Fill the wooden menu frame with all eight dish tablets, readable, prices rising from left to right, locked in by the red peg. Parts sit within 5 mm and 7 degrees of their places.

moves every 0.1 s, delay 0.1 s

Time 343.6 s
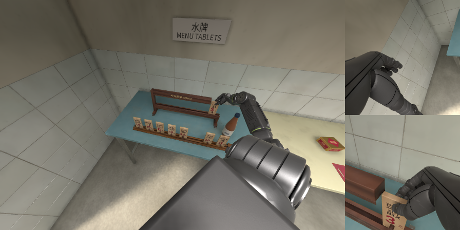C547 R579630399447583518522493597006t513527604i518546606m504546605r490545602l476542592e592602295 L394531266500600500562500421080t513510603i518411604m503410605r489410602l476412586e408501173 E461547

R498507499
R497505500
R495503501
R494501501
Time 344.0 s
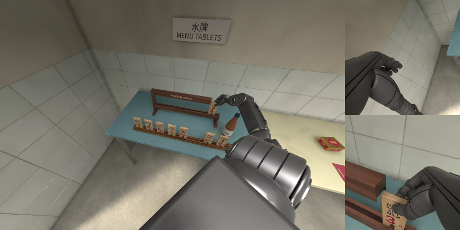C547 R578632400447583518522493597006t513527604i518546606m504546605r490545602l476542592e591602295 L394531266500600500562500421080t513510603i518411604m503410605r489410602l476412586e408501173 E461547

R493501501
R493500502
R494500501
Rt501512496i499491496m500498500r500497499
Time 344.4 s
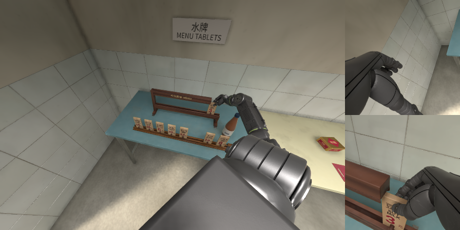C547 R576632400447583518522493597006t513527604i518546606m504546605r490545602l476542592e591603295 L394531266500600500562500421080t513510603i518411604m503410605r489410602l476412586e408501173 E461547

hold
hold
hold
hold
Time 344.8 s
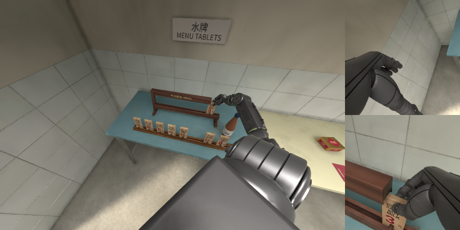C547 R575632400447583518522493597006t513527604i518546605m504546606r490544602l476542592e591603295 L394531266500600500562500421080t513510603i518411604m503410605r489410602l476412586e408501173 E461547

R498501500t500509498i500494498m500499500r500498499
R497501500t500503500i500498500m500499500r500499500
R497501500t500499500i500501500m500501500r500501500l500501500
R498500500t500499500i500501500m500502500r500502500l500502500
R500501498t500498499i500502499m500503499r500503500l500503500
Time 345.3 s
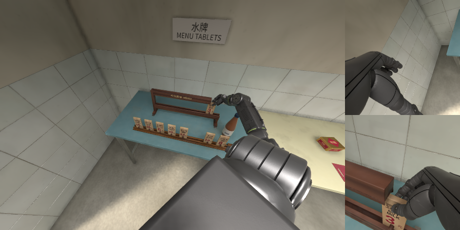C547 R575632401447583518522493597008t513525605i518547606m504546606r489545602l476542592e591603296 L394531266500600500562500421080t513510603i518411604m503410605r489410602l476412586e408501173 E461547

R502502496t500498500i500503500m500503500r500503500l500503500
R509507494498504497500t500494500i500508500m500508500r500508500l500506500
R516512492496509493500i500509500m500509500r500511500l500512500
R520515491493513490500t500498500r500509500l500511500
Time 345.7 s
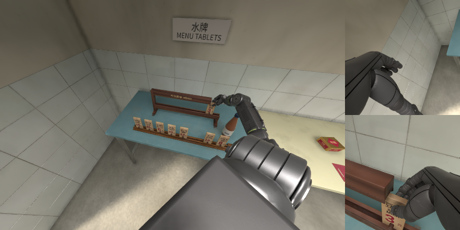C547 R576633400449584518524494597017t513522605i518552606m504552605r489550602l476547592e591603294 L394531266500600500562500421080t513510603i518411604m503410605r489410602l476412586e408501173 E461547

R520516491492516488500
R517515492491516487500l501506500
R513514493492517487500
R507516493491517487500
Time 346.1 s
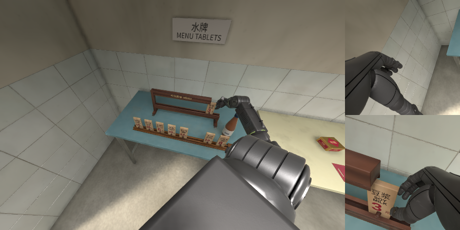C547 R583639397465592517541499591023t513521605i518557605m504557605r489557602l477559592e592603293 L394531266500600500562500421080t513510603i518411604m503410605r489410602l476412586e408501173 E461547

R502519492492516488500
R496522491494512491500
R490524491
R482520494501501501500
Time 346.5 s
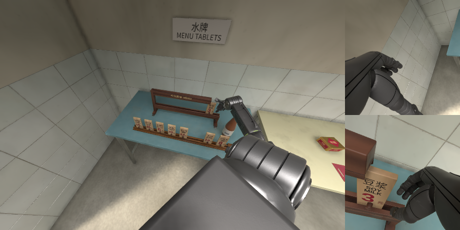C547 R583645394477596514554500584023t513521605i518557605m504557605r489557602l477559592e589606293 L394531266500600500562500421080t513510603i518411604m503410605r489410602l476412586e408501173 E461547

R475514500504497507500
R471508504507494512500e494507497
R469506506508492515500
R469504507509491517500
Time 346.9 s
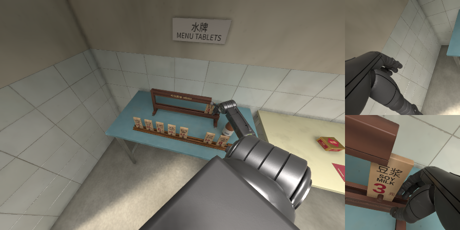C547 R575649395469594518551500586023t513521605i518557605m504557605r489557602l477560592e586609292 L394531266500600500562500421080t513510603i518411604m503410605r489410602l476412586e408501173 E461547

R472504507509492516500
R481502505507494512500
R489501502
hold
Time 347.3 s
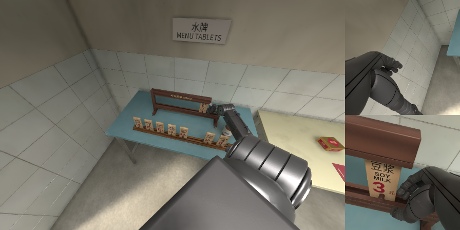C547 R566649397453585522543500590023t513521605i518557605m504557605r489557602l477560592e585610291 L394531266500600500562500421080t513510603i518411604m503410605r489410602l476412586e408501173 E461547

hold
hold
hold
R505493487
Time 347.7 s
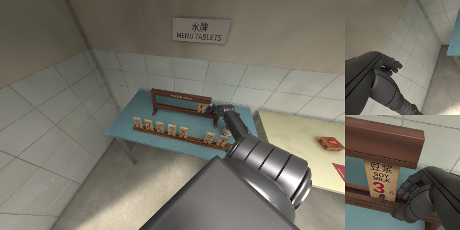C547 R566649397452585522543500590023t513521605i518557605m504557605r489557602l477560592e585610291 L394531266500600500562500421080t513510603i518411604m503410605r489410602l476412586e408501173 E461547

R507485474
R500476459500496500500
R488472453500493501500
R469474455500491501500
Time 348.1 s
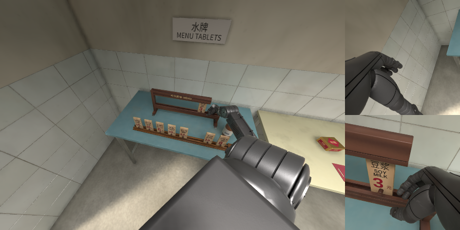C547 R566643387452585521540500592023t513521605i518557605m504557605r489557602l477560592e589610282 L394531266500600500562500421080t513510603i518411604m503410605r489410602l476412586e408501173 E461547

R453480463500491501500
R440488474500492501500
R433494483500493501500
R429497488500495501500
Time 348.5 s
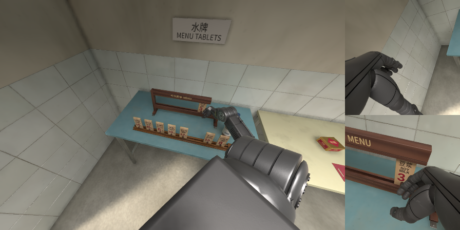C547 R549638377449585517532500595023t513521605i518557605m504557605r489557602l477560592e587613277 L394531266500600500562500421080t513510603i518411604m503410605r489410602l476412586e408501173 E461547

R428498491500496501500
R427498491500496501500
R428498491500496501500
R428499491
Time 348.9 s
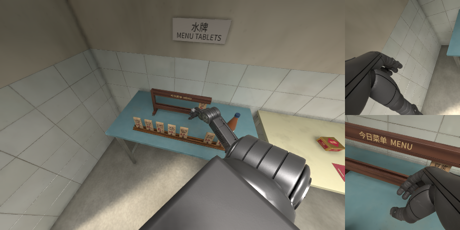C547 R526637375448584515528500596023t513521605i518557605m504557605r489557602l477560592e577619280 L394531266500600500562500421080t513510603i518411604m503410605r489410602l476412586e408501173 E461547

R428499491
R428499491
R429499491e453512513
R432501492
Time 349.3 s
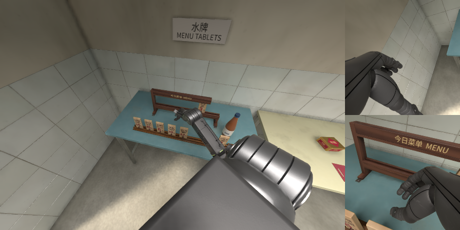C547 R501637372448584514527500596023t513521605i518557605m504557605r489557602l477560592e562624284 L394531266500600500562500421080t513510603i518411604m503410605r489410602l476412586e408501173 E461547

R438506492501499500500
R451517493
R465529495
R481535497
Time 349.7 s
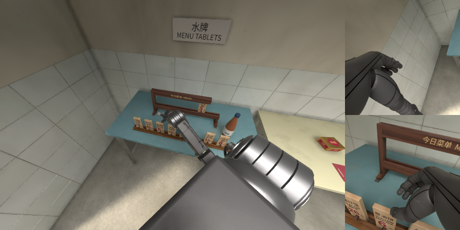C547 R486641370448584514526500596023t513521605i518557605m504557605r489557602l477560592e550626285 L394531266500600500562500421080t513510603i518411604m503410605r489410602l476412586e408501173 E461547

R492536498
R498526499
hold
R501506499
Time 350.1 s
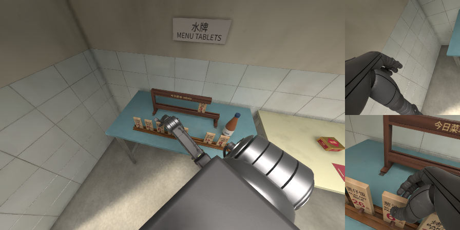C547 R484650370448584514526500597023t513521605i518557605m504557605r489557602l477560592e548627283 L394531266500600500562500421080t513510603i518411604m503410605r489410602l476412586e408501173 E461547

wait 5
R501500500
hold
hold
Rt500506500i500495500m500495500r500495500l500495500
hold
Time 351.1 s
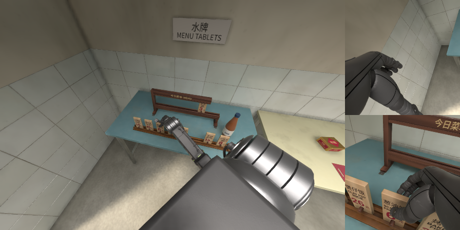C547 R484650370448584514526500597022t513522605i518557605m504556605r489557602l477559592e548627283 L394531266500600500562500421080t513510603i518411604m503410605r489410602l476412586e408501173 E461547

Ri500495500r500495500
Rt500505500i500494500m500495500r500494500l500495500
Rt499505500i500495500m500495500r500495500l500495500
Ri500494500m500495500r500494500l500495500
